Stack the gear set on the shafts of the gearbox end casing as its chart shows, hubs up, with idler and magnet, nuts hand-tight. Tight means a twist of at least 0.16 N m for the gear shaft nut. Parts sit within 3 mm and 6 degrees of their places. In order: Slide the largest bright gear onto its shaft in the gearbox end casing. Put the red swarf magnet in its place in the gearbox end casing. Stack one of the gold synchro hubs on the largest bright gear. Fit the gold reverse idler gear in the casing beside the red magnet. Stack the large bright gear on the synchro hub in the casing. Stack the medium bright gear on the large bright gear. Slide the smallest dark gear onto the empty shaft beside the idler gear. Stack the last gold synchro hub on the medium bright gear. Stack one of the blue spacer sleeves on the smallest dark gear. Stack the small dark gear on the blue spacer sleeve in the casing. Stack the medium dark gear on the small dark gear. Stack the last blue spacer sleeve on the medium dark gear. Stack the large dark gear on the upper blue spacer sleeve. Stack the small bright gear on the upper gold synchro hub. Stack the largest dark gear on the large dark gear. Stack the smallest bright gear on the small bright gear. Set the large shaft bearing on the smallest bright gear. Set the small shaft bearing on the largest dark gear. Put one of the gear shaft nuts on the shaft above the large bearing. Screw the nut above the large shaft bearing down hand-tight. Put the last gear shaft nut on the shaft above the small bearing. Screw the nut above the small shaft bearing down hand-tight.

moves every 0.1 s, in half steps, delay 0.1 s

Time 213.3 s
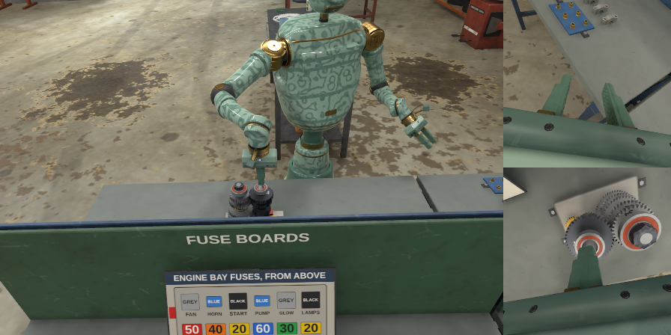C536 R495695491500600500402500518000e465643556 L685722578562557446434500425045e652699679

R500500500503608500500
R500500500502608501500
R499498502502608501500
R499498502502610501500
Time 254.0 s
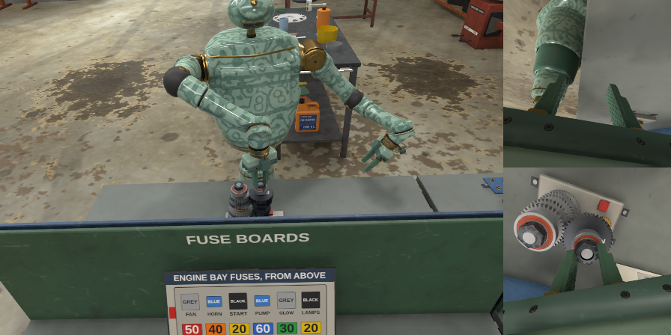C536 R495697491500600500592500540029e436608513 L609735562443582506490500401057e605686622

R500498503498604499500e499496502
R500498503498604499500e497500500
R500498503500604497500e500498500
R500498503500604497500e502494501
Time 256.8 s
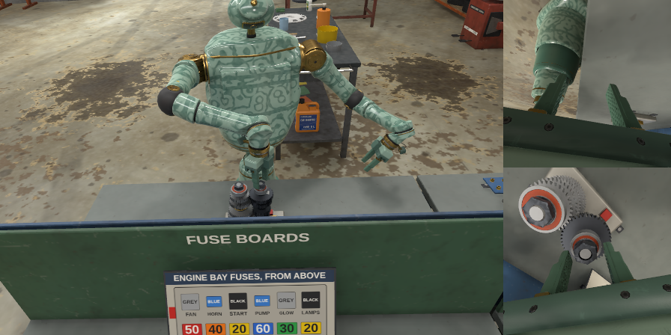C536 R495697491500600500547500588045e429623510 L609735562443582506490500401057e605686622

R499500502500394500500
R500500500498396499500
R500500500498396499500
R499500502499396502500
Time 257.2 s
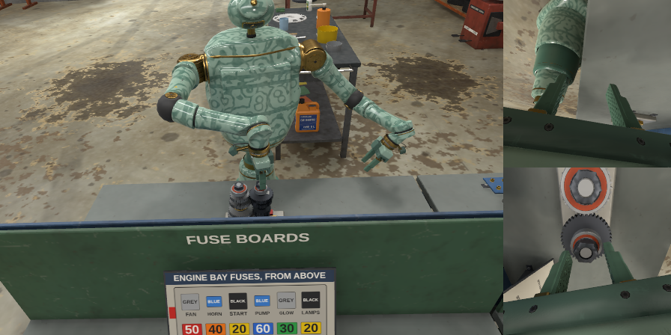C536 R495697491501600500459500591045e427631510 L609735562443582506490500401057e605686622

R499500502499396502500
R502498501500394500500
R500498500498394499500
R499500502498396499500
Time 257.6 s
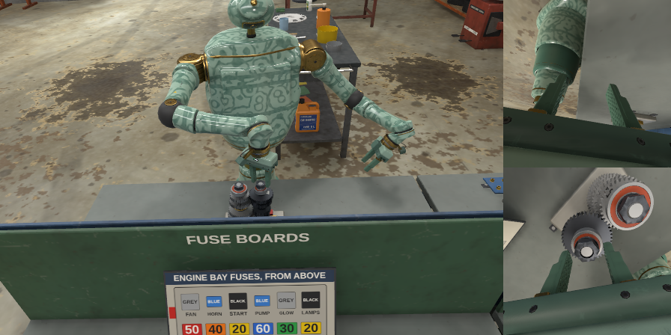C536 R495697491500600500409500542045e427635511 L609735562443582506490500401057e605686622

R499500502500396500500
R500500500500396500500
R502500501498396499500
R502500501498396499500
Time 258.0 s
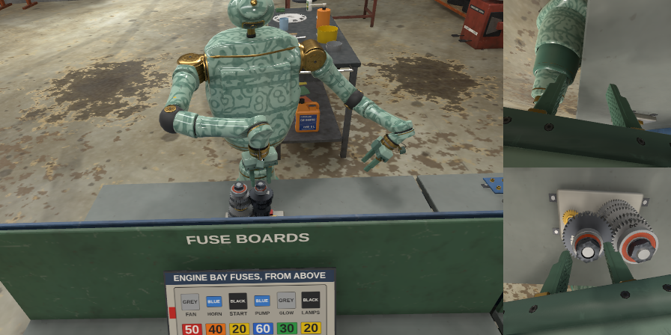C536 R495697491500600500407500465045e427641511 L609735562443582506490500401057e605686622

R499498502498404499500
R499498502500440500500
R500500500500480500500
hold
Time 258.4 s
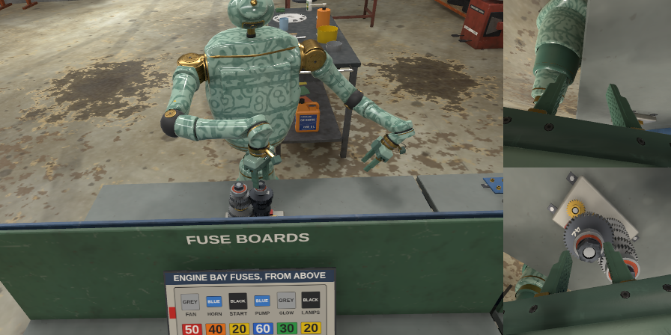C536 R495697491500600500440500420045e427645512 L609735562443582506490500401057e605686622

hold
R497500497
R495500496
hold
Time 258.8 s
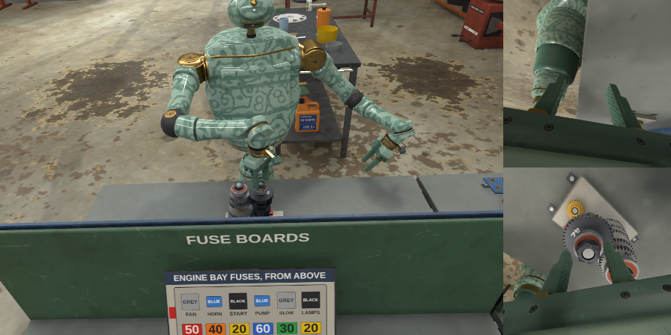C536 R494697491500600500440500420045e427645512 L609735562443582506490500401057e605686622

hold
hold
R500500500500500500460
R500500500500500500460
R499500502500500500462
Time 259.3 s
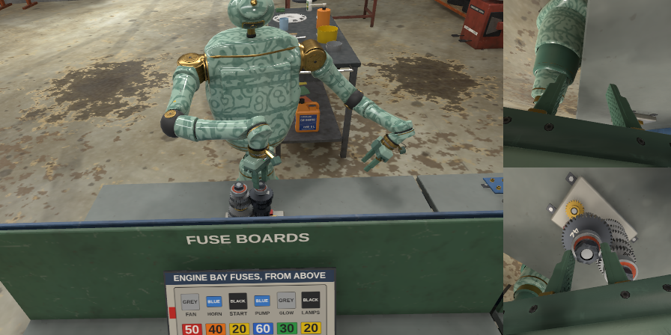C536 R494697490500600500440500420029e427645512 L609735562443582506490500401057e605686622

hold
R499498502500524500500
R499500502500566500500
R499500502500594500500
